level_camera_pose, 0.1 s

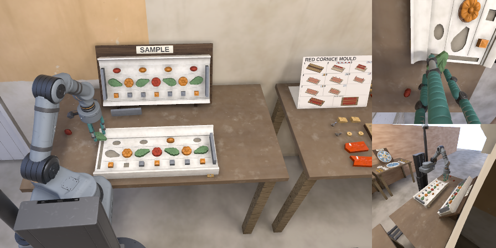R -425 1211 951, -1 100 1, 80 1 -60, 48. Base. Camera 1314, 1 76 64, 100 -2 0
R394803488499600501580501440048 B500500500

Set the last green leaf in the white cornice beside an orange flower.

R403803478500600500584500445039
